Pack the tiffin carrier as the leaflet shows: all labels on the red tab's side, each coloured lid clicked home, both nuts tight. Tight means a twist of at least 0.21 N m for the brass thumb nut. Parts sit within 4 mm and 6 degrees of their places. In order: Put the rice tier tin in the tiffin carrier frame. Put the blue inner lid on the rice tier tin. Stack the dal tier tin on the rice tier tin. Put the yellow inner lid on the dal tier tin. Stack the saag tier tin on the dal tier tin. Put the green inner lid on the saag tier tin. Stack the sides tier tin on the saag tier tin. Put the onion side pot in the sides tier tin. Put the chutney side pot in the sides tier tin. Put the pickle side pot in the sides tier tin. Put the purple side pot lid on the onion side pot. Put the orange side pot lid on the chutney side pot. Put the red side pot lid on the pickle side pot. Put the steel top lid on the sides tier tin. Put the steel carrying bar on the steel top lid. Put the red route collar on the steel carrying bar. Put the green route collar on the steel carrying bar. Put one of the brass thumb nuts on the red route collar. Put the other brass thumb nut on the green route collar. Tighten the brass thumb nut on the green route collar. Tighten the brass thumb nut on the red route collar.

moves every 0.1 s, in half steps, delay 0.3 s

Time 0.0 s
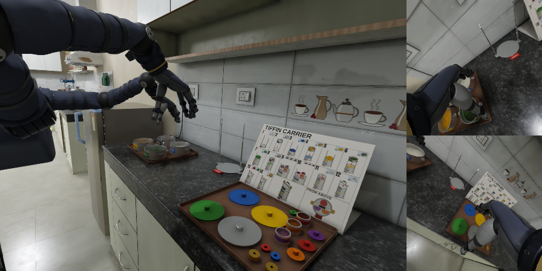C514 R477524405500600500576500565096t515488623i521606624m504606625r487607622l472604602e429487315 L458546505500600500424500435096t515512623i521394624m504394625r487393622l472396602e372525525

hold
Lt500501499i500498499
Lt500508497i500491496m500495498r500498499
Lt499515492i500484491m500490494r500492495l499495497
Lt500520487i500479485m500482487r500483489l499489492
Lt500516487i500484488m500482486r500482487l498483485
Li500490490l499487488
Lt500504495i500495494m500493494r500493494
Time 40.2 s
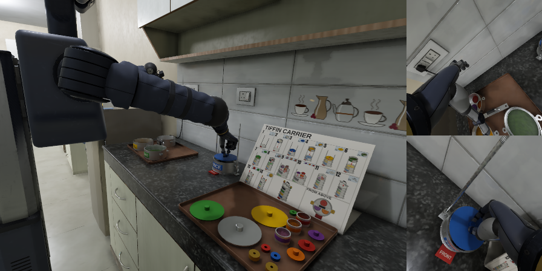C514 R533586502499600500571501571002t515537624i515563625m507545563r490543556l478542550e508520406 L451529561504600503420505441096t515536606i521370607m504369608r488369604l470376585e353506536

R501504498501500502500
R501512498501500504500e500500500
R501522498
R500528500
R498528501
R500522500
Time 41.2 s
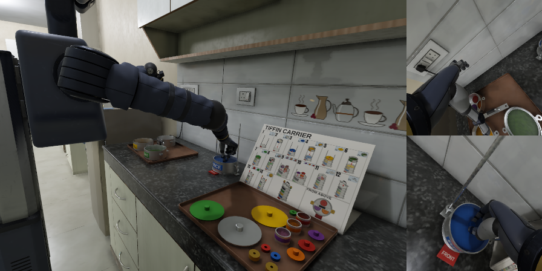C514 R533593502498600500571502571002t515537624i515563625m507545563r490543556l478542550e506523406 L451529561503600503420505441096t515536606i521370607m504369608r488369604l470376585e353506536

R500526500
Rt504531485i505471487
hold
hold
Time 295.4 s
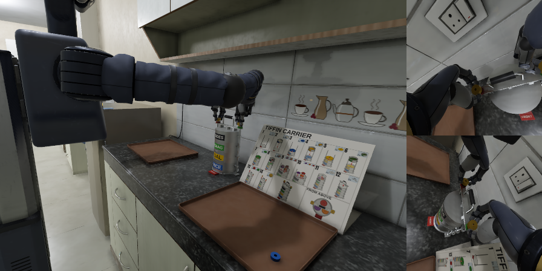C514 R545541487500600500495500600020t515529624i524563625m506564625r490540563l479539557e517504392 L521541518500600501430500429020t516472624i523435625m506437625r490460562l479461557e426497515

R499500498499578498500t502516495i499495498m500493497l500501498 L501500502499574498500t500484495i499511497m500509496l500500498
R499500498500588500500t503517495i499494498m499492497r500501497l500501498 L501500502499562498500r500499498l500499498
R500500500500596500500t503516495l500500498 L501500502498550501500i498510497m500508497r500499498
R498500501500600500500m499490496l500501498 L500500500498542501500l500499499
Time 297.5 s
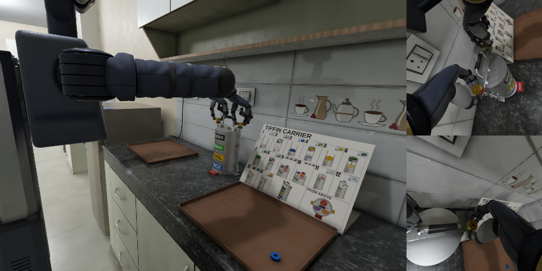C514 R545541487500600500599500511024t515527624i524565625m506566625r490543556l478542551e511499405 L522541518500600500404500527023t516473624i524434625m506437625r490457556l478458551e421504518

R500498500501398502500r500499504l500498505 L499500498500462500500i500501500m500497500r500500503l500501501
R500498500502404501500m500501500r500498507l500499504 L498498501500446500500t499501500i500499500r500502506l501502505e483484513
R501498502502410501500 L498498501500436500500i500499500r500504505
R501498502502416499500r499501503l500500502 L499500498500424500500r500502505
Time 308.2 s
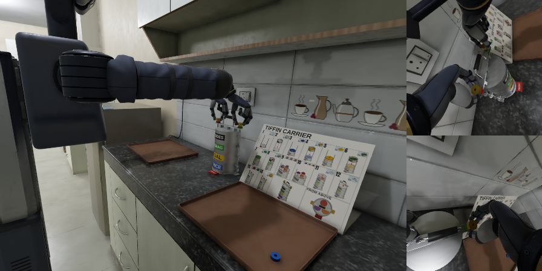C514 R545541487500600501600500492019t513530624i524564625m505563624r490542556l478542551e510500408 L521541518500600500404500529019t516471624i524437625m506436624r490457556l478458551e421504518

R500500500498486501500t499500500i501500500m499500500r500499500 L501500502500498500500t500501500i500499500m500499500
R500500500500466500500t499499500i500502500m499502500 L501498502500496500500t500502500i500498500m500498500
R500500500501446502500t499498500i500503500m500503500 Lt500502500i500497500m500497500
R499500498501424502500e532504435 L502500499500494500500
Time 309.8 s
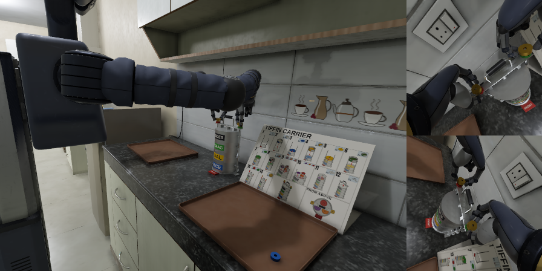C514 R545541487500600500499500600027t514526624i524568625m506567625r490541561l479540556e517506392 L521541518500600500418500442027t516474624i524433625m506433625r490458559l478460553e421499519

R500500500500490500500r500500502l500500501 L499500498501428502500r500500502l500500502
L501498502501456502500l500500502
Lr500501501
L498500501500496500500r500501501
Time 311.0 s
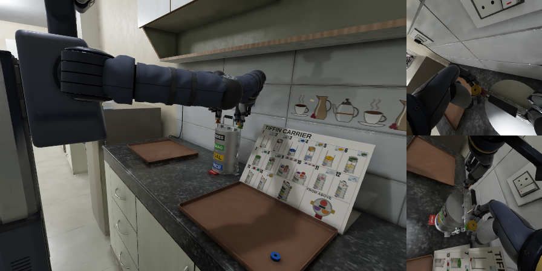C514 R545542487500600500484500599024t515527624i524566625m507566625r490540566l478539559e516505395 L522541518500600500495500400024t515473624i524435626m507434625r490460566l479461560e439497498

R498500501500512500500t502519494i498491497m499491496 L498500499498588501500t501482494i499510496m499508496e436508574
R498500501500518500500m500492497r500500497l501500497 L496500499498600501500t501486496i499508498m500507497r500500497
R498498501500524500500t502519494i498490497m500491497r500500497l501501498 L496500501500602500500t500484495i499509497m500508497r500500497l501500498e437512557
R498498501500538500500i499490497l501501498 L496498501499600498500t500483495m500509497l501499498
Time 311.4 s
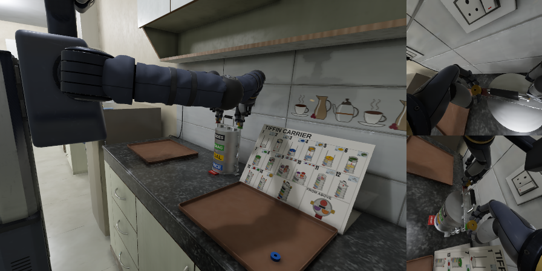C514 R545542487500600500488500599021t515529624i524565625m506564625r490540565l479539558e516506394 L522541518500600501464500407021t515471624i524437626m506435625r490460565l479461559e432498508

R499498498500554500500r500500497l500500498 L498500501498594499500i498510497r500500497l501499498e466510528
R499500498500568500500m500492497l500500498 L499498502498586499500r500500497l500500498
R498500499500582500500t502517495r500501497l500500498e502500491 L501498502500572500500l500500498
R498500499500594500500 L501498502500560500500t499484495r500499497l500500498
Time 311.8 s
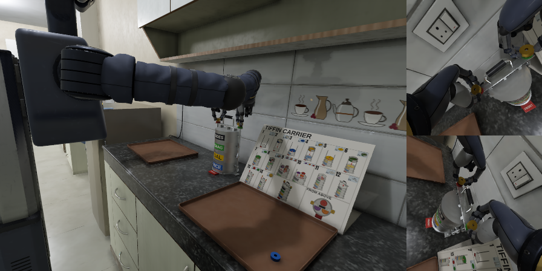C514 R545542487500600500507500600019t514529624i524564625m506563625r490540561l479540555e517505390 L521542518500600501411500455019t516470624i524437625m506435625r490460561l479460556e420500520

R498500499500602500500t503515495i498492497m500493497l500501499 L501498502498548499500
R498500501498604501500t503515496i498492498r499501499l500501499 L501500502498536499500t499485495i498508497m500507497l500499498
R499500502498604501500t502514496 L501498502500522500500t498486496r499499499
R499498502500598500500t502515496i498491498r499501499l500501499 L501498502500510500500m500506498
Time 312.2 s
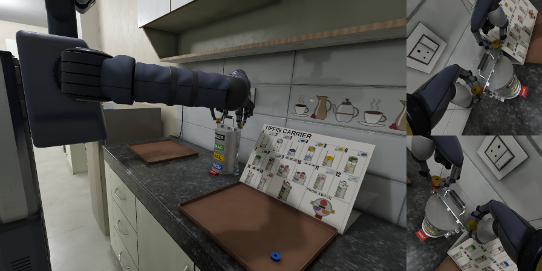C514 R545542487500600500561500579019t514530624i524564625m506564625r491541558l479540552e518505388 L521541518500600501400500508019t516470624i524437625m506436625r490460558l479460553e419502521

R500498500499580498500e468478571 L501498502500506500500i499508498r499499499
R500498500498556501500 Lt498484495m500507497r500498499
R500498500498528501500t502514496i499492498m500494498r500502499
hold
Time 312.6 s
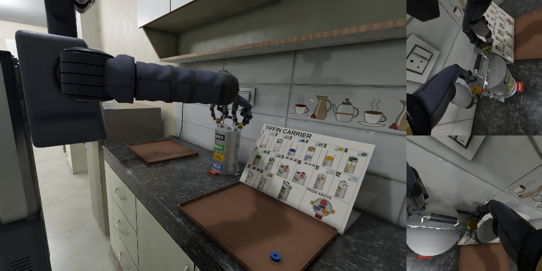C514 R545542487500600501598500518019t514530624i524564625m506564625r490542557l478541551e513503402 L521542518500600500404500527019t516471624i523437625m506436625r490458556l478459551e421503519

Rt502513496i499493498 Lt498486496
Rt502512497m500495498
R500500500500498500500t501507498i499496499m500497499 Lt499491498i499505499m500504499
R500500500500490500500t500501500i500499500m500499500 Lt500498500i500501500m500501500
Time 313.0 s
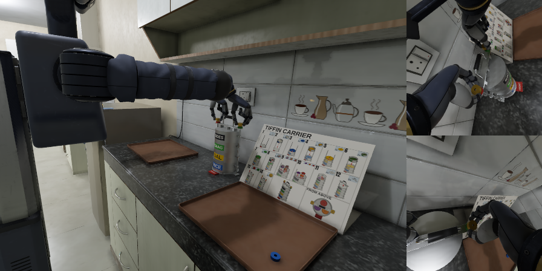C514 R545541487500600500600500492019t514529624i524564626m506564625r490543556l478542551e509501408 L521541518500600500404500528019t516471624i524437625m506436625r490457556l478459551e421504519

R500500500500476500500t500499500i500501500m500501500 Lt500501500i500499500m500499500
R498500501498456501500t500498500i500503500m500503500 L501500502500496500500t500502500i500497500m500498500
R498500501499436502500t500497500i500504500m500504500e527502447 L500500500498494501500t500502500m500497500
R498500499501416502500 L498500501498494501500
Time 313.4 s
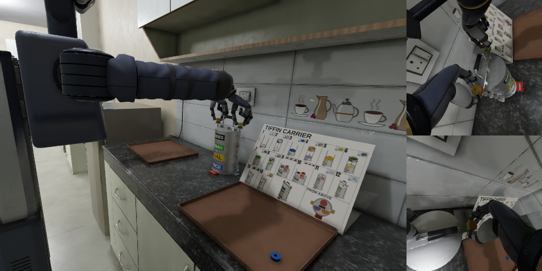C514 R545541487500600500600500497021t514528624i525564626m506564625r490543556l478542551e510501408 L522541518500600500404500528021t516472624i524436626m506435625r490457556l478459551e421504519

R499500496502404501500t500499500i500503500r500499501l500499501 L499500498500486500500m500499500
R499500496502400501500i499501500r500500503 L499502498500470500500
R501500498500400500500r500499505l501498505e513510459 L500500500500454500500i500499500
R502500499502406499500r500499503l501499504 L498500501500442500500t499500500i500498500r500501502l501502503
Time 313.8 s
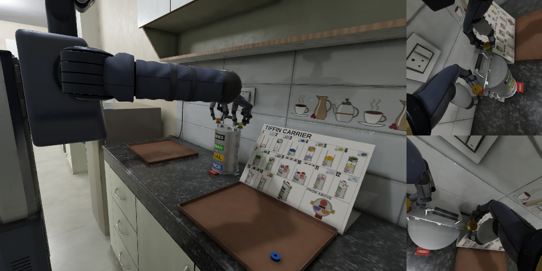C514 R545542487500600499588501547028t514525624i525568626m506568625r490543556l478542551e515502397 L521541518500600500403500524026t516474624i524433626m506432625r490457556l478459551e421503519

R501498502502412501500r500497504 L498498499500432500500m500499500r500502506l500502505
R501500502502418501500r500498505l500500502 L498500499501418502500t499500500l500501505
R501500502502428501500 L499500498500406500500l500501503
R500500500500454500500r500500502l500500502 L501500498500398500500r500500503l501501502e544494465
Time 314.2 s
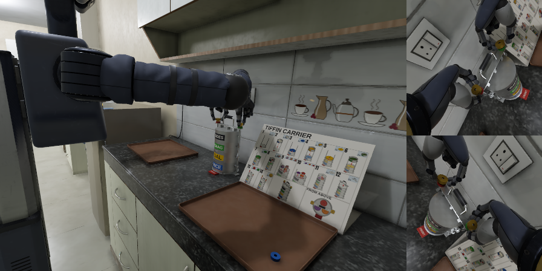C514 R545542487500600499537501593029t514525624i524569626m506568625r490542560l479540555e518504388 L521542518500600500401500488027t516474625i524432626m506432625r490457557l479460553e418502521

R500500500500474500500r500500502 L501498498500398500500l501500502
R500500500500484500500l500500502 L501500498500398500500r500500502l501500502
R500500500500486500500r500500501 L502498499501404502500r500500502
R500500500500490500500 L502500499501420502500l500500501
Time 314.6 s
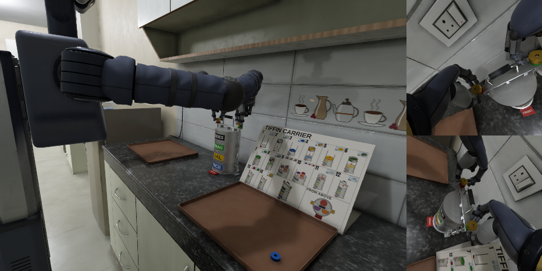C514 R545541487500600500494500600029t514525624i524569626m506568625r490540565l478539557e516507392 L521542518500600500431500428028t515474625i524432626m506432625r490459563l479461557e422499518

R500500500500492500500l501500501 L499500498501440502500r500501501e548484433
L498502499501468502500r500501501
hold
hold
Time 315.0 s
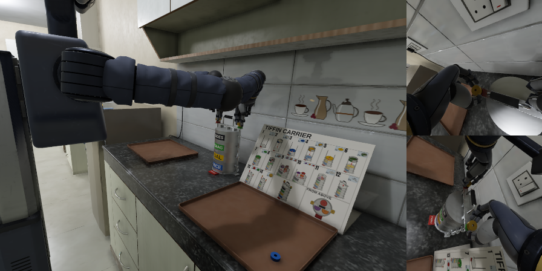C514 R545542487500600500485500599029t514525624i524569626m506568625r490540566l478539559e515506395 L522541518501600500487500401028t515474625i524432626m506431625r490459565l479461559e436498503

hold
Rt501505500i500494500m501495500 L500500500500506500500t500495500i500506500m501505500
R501498498500502500500 L502500499500514500500
R500498500500506500500t500501500i500497500m500498500 L500500500500532500500t500498500i499502500m500502500
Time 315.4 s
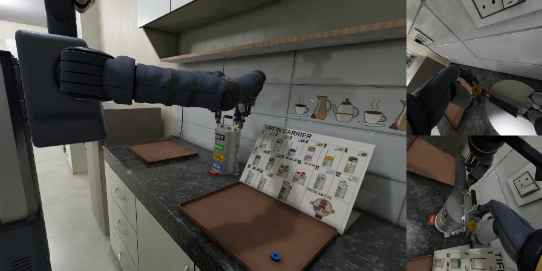C514 R545542487500600500484500599029t514525624i524569626m506568625r490540566l479539560e515506395 L521541518500600500496500400028t515474625i524432626m506431625r490460566l479461559e439496498

R498500501500508500500t500505499i500498499m500498499r500500499l500500499 L498500499500552500500t501494498i499502499m500500499
R498500501500510500500t501512496i499495497m499495497r500500497l500500497 L498500501498574501500t501488497i499505498m500504498r500500497l500499498
R498500501500514500500t502518494i499492497m499492496 L498500501498592501500t501485495i499508497m500507497l501500497e431506573
R498498501500520500500t502518495r500500497l501500497 L496500501500602500500t499483494i499508497m499508496r500500497l501499497
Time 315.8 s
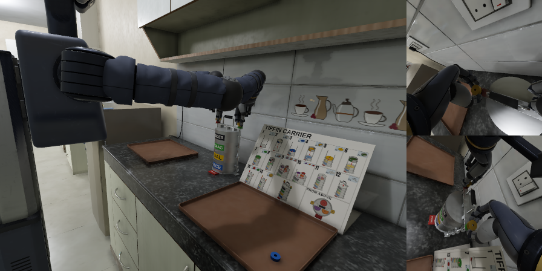C514 R545541487500600500486500599023t515527625i524565626m506565626r490540566l479539560e515506395 L522541518500600501479501402023t515472625i524435626m506434626r490460566l479461559e437497502

R498498501500526500500t502517495m500492497r500500497l501501498 L496500501499604498500m499508497r500500497l501499498
R498498501500542500500t502518495i498492498m500491497r500500497l501501498 L497498503498598499500t499482495i499509498m500509497r500500497l500500498
R498498499500558500500r500500497l500500498 L497498505498592499500r500500497l500500498e472506525
R498498499500574500500r500500497l500500498 L499498504499582498500t498483495r500500497l500500498
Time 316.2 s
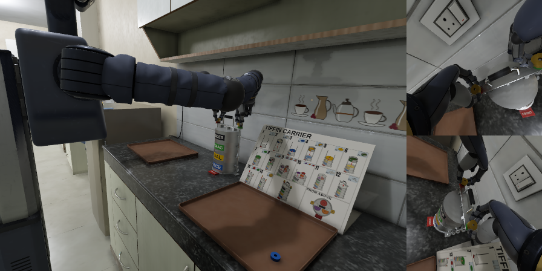C514 R545542487500600500499500600020t515530624i524563625m506565625r490540563l479540556e516506392 L521542517499600501422500437019t517469624i524436625m506435624r490460562l479460556e424498516

R498500499500588500500 L501498504499570498500t498484495l500499498
R498500501500596500500t503516495r500501498l500501498 L501500504500556500500t498485495i498508498m499508497r500499498l500499498
R498500501500600500500 L501500504500544500500t497486495i499506498
R498500501498604501500 L501500504500532500500t497487496m500506498r499499498l500499499
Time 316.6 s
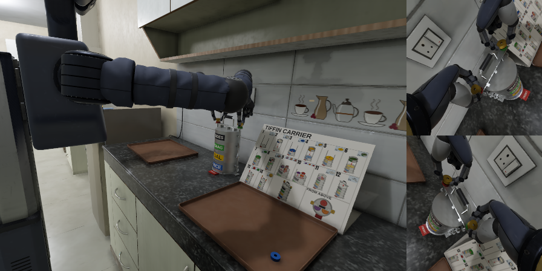C514 R545542487500600500543500590019t514530624i523564625m506565625r490540559l479540553e518507388 L521542518500600500400500496019t517469624i524437625m507435625r490460559l479460553e418501522

R498500501498606501500t502514495r500501499l500501499 L499500504500518500500t497488496i499505498r499499499l500499499
R498498501498594499500m500491496e465484576 L499498504500508500500t497487496
R500498500498574499500t501514496 L499500504500506500500r500498499
R500498500498548501500t501515496r499501499 Lt497486496i499506499
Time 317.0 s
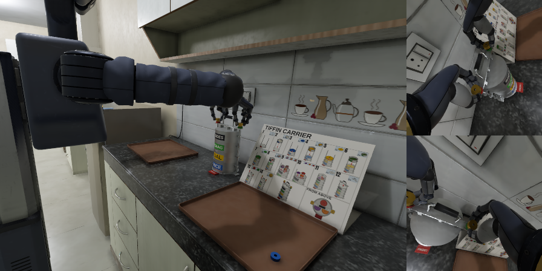C514 R545542487499600501592500538019t515530624i523564625m506565625r490541558l478541552e516504395 L521542518500600500403500525019t516470624i524437625m506436625r490459557l478459552e420504519

Rt502518495 Li499507498m499507497
Rr500501499 Lt497485495
Rr500501499 Lt497486496
Rt502517495i499493498m500492497 Li499506499
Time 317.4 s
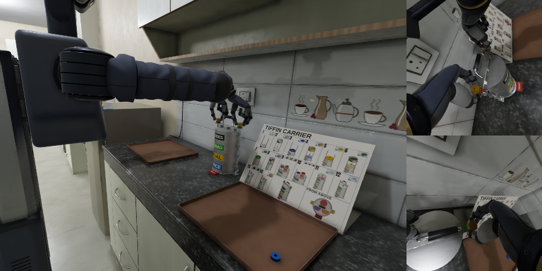C514 R545542487500600501600500492020t514529624i523563625m506564625r490542556l478542551e510502408 L521542518500600500404500529019t516470624i524437625m507435625r490457556l478458551e421503519

R500498500499496498500t501508498i500497499m500496499 Lt499494498i500503499m500503499
R500498500500488500500t500499500i500501500m500501500r500499500 L501498502498498501500t501500500i500500499m501500500
R500498500500470500500t500498500i500502500m500502500e517496470 Lt500502500i500498500m500498500
R500500500500450500500t500497500i500503500m500503500 L501500502500496500500t500503500i500497500m500497500
R499500498500430500500 L501500502500494500500t499502500
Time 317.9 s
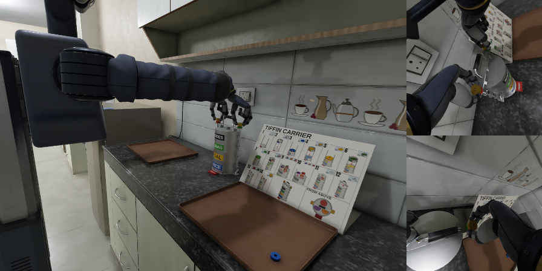C514 R545542487500600500600500493020t515529624i523563625m506565625r490543556l478542551e509502408 L521542518500600500404500529019t516470624i524437625m506435625r490457556l478458551e421503519

R499500496501412502500m500501500 L500500500500492500500m500499500
R499500496501402502500e526512430 L499500498500482500500m500501500
R499502498500398500500i500501500r500500503l500499501 L499498498500466500500m500501500
R498500501500400500500r500499504 L498500501500450500500t500501500i499499500r500502502l500501502
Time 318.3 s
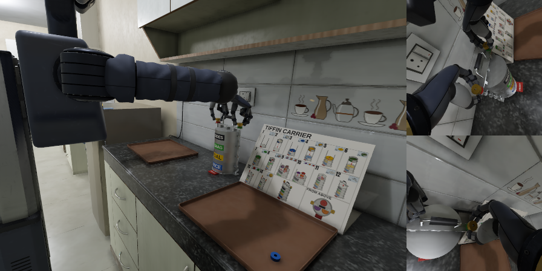C514 R545541487500600500596500527027t515526624i523566625m506567625r490542556l478542551e514502400 L521542518500600500403500526026t516473624i525433625m506432625r490457556l478458551e421503519

R498500501501406502500l501497503 L498500501500440500500t499501500m500499500r500501504l501502503
R501500502502412501500m500501500r500499506l501498505 L498500499500428500500r500501503l501503503
R502500501502420501500l500499503 L499500498500412500500r500502503l501501504
R501500502502436501500i500501500r500500504l500500502 L501500498500402500500r500502503
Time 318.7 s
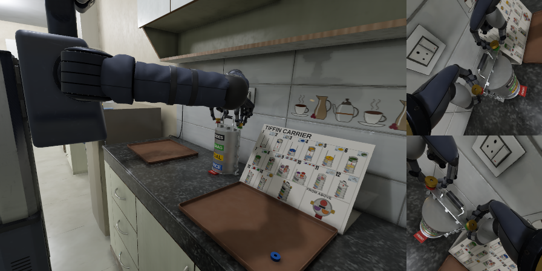C514 R545542487500600499554501584027t515525624i524567625m506568625r490541558l478541552e518505388 L521541518500600500400500503026t516474624i524433625m506433625r490457556l478458551e418502521

R500500500502460499500r500500502l500500502 L501500498500398500500l500500503e553494458
R500500500500478500500r500500502e495492512 L502498499500398500500r500500502
R500500500500486500500 L501500498500398500500r500500502
R500498500500488500500l501500502 L501498498501408502500r500500502l500500502
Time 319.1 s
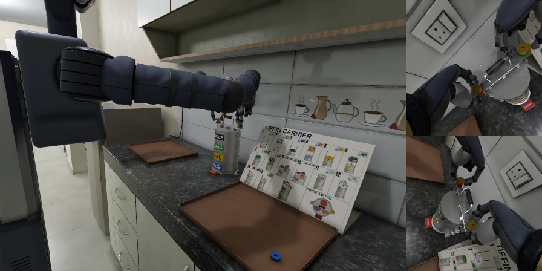C514 R545541487500600500500500600028t515525624i524568625m506568625r490540564l478539556e516507392 L521542518500600500416500445028t515474624i524432625m506432625r490460561l479461556e420498519

R499502498500490500500 L499502498501424502500r500500502e561488422
R500500500500494500500 L498500501501450502500r500500502
L498500501501476502500
L498500501498494501500
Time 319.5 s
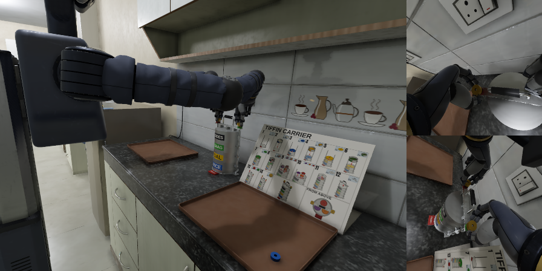C514 R545542487500600500487500599029t515525624i524569625m506569625r490540566l479539558e516506394 L521541518501600500473500404028t515475624i524432625m506432625r490460564l478461558e434497506

hold
hold
Ri500496500m500495500 L499502498500506500500t500495500i500504500m500505500
L499502498500514500500
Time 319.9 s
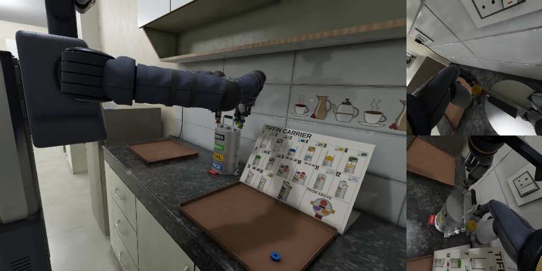C514 R545542487500600500484500599029t515525624i524569625m506569625r490540566l479539559e515506395 L521541518500600500496500400028t515475624i524432625m506432625r490460565l478461559e439496498

R500500500500504500500i500495500m500495500 L500500500500532500500t500495500i500504500m500505500
R498500501500508500500t500504500i500499500m500500499 L498500501500552500500t500494498i500502499m500501499
R498500501500512500500t501511498i500497499m500497499r500500498l500500499 L498500499500574500500t501487496i499505498m500504497r500499498l501499498
R498500501500514500500t502518496i499494498m500494498r500500497l500500497 L498500499500592500500t501481494i499507498m500507497r500500497
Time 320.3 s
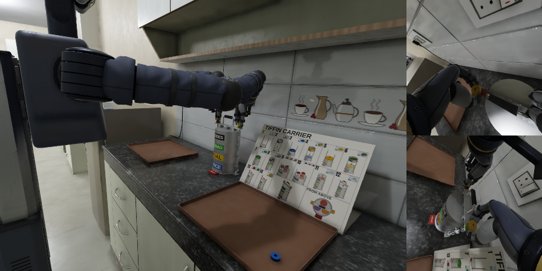C514 R545542487500600500484500599026t515525624i524566625m506565625r490540566l479539559e515506395 L521542518500600500491500400023t515472625i524434625m506435625r490460565l478461559e438496500

R498500501500518500500t502520494i499492497m500492497 L498500501500602500500i499508498m500508497r500500497l501499497e432508567
R498500501500526500500r500500497l501500497 L499498502498604501500i499510498m500509497r500500497
R498500501500542500500t502520494i499491498m499490496r500500497 L499500502498598501500i498510497r500500497l500500498
R498500501500558500500t503519494r500500497l501501498 L501500502499592498500r500500497l500500498
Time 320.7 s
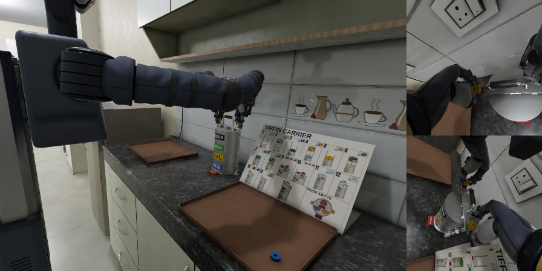C514 R545542487500600500492500600021t515528624i524564625m506564625r490540565l479539558e516507393 L521542518500600500444500417020t516470624i524435625m506435625r490460564l479460558e427498513

R498500499500574500500r500500497l500500498e506502484 L501500502499582498500r500500497l500500498
R498500499500588500500 L501498502498570499500
R498500499500596500500t503517495i498493498m500491497r500501497l500500498 L501498502498556499500t500483494r500499498l500499498e512508492
R496500501498602501500t503516496l500501498e487492541 L501498502499546498500
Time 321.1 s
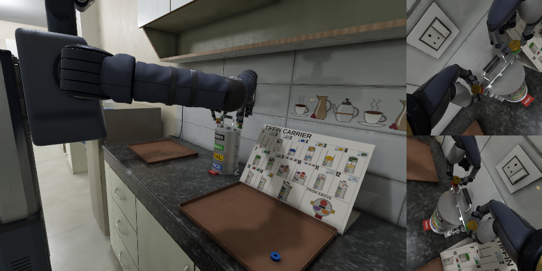C514 R545542487500600500522500598019t514529624i524562625m506563625r490540561l479539555e518506388 L521542518499600501403499475019t516469624i524435625m506435625r490460560l479460555e418501521

R496500501498604501500t503515496 L500498500500532500500
R499500502498604501500t503514496r499501499l500501499 L500498500500518500500t499482494r499499499l500499498
R499500502498592499500i499493498m500491497r499501499l500501499e466478578 L500498500500508500500
R498500501498574499500t503513496i499494498m500492497 L498498501500504500500
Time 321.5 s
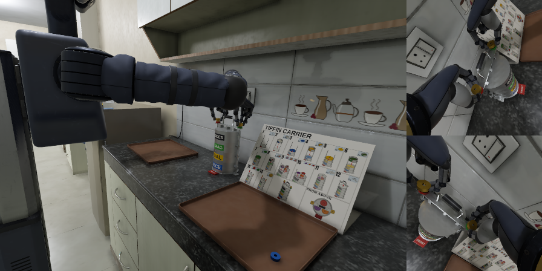C514 R545542487500600500578500562020t514529624i523563625m506564625r491541558l479540552e517505391 L521542518500600500402500519019t516470624i524436625m506436625r490459558l478459553e419503520

R498498501498548501500t503513497m500493497r500501499l500501499 L500498500500504500500r500499499
R498500501498522501500t503512497i499495498
Rr500501499
hold
